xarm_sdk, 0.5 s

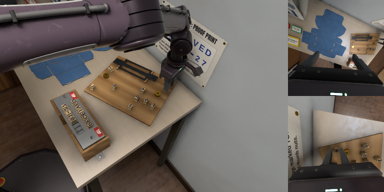R 629 -287 49, 0 0 -100, -100 -3 0, 25. L 571 153 396, 0 0 -100, 9 -100 0, 110. Base. Camera 145 -501 635, 51 34 -79, 64 -76 8
right.set_servo_cartesian([629.1, -286.9, 49.0, -179.9, 0.0, -88.2])
right.set_gripper_position(192)
left.set_servo_cartesian([571.1, 153.0, 395.8, -179.8, 0.2, 5.1])
left.set_gripper_position(850)
base.move(0.0, 0.0, 0.0)

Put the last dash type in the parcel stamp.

right.set_servo_cartesian([628.8, -286.9, 30.6, -180.0, 0.1, -88.9])
right.set_gripper_position(0)
left.set_servo_cartesian([571.2, 153.2, 395.7, -179.8, 0.2, 5.1])
base.move(0.1, 0.0, 0.0)
